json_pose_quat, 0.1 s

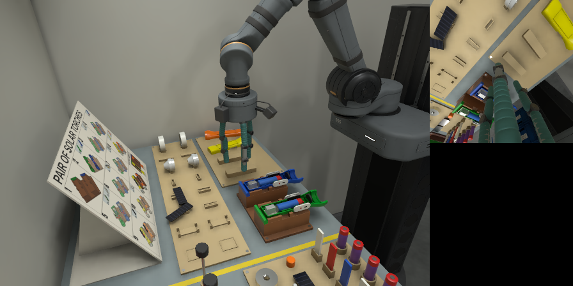R 509 -2 891, -1 0 -100, -7 -100 0, 62. Base. Camera 768 639 1324, -25 -84 -48, -95 31 -6
{"arm": {"position": [0.509, -0.002, 0.891], "rotation": [0.000, 0.999, -0.034, -0.006], "gripper": 0.062}, "base": [0.000, 0.000, 0.000]}

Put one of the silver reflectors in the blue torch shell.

{"arm": {"position": [0.538, -0.051, 0.886], "rotation": [0.002, 0.994, -0.108, -0.002]}}
